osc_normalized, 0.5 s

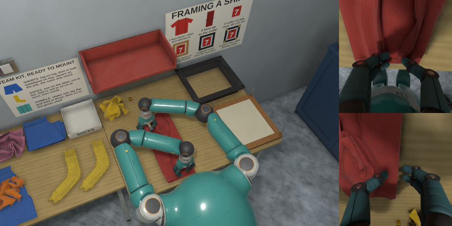R 584 63 41, -1 0 -100, -2 100 0, 30, tips 0 -24 146, 12 23 147, -12 23 147. L 281 -18 30, 0 0 -100, -1 -100 0, 25, tips 0 22 146, 12 -21 147, -12 -21 147. Base. Camera -312 346 1491, 53 -25 -81, -41 -91 1

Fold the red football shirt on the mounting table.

[-0.003, -0.006, 0.054, 0.008, 0.009, 0.027, 0.53, 0.000, 0.000, 0.000, 0.000, 0.000, 0.000, 0.000, 0.000, 0.000, 0.008, 0.024, 0.055, 0.000, -0.001, 0.028, 0.58, 0.000, 0.000, 0.000, 0.000, 0.000, 0.000, 0.000, 0.000, 0.000, 0.000, 0.000, 0.000]
